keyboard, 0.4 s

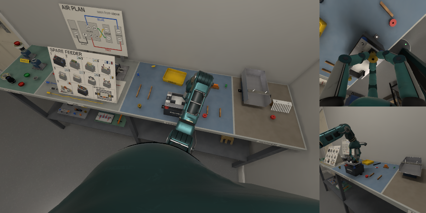R 174 679 461, 0 100 0, -7 0 -100, 19, tips 0 -18 152, 17 10 153, -14 8 152. Base. Camera 1688, 0 86 52, 100 0 0

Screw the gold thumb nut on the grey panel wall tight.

> w1 e4 z5 thumb 0 -8 2 index 10 5 4 middle -9 6 4
